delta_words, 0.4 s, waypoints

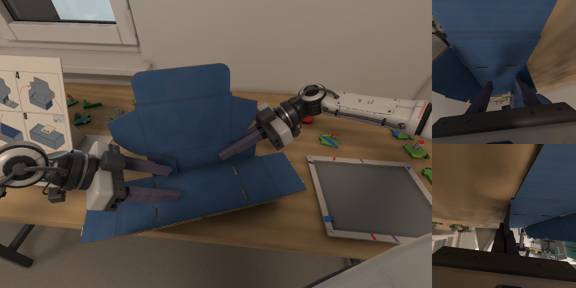R 20 406 364, -85 46 -27, 25 -10 -96, 3. L -109 406 272, 70 65 30, -40 0 92, 64. Base. Camera 444, 0 71 70, 100 0 0

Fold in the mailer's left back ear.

R left 1 down 1 near 1 tipaway 0 close 3 L left 62 up 2 near 31 cw 8 close 8 B500500500
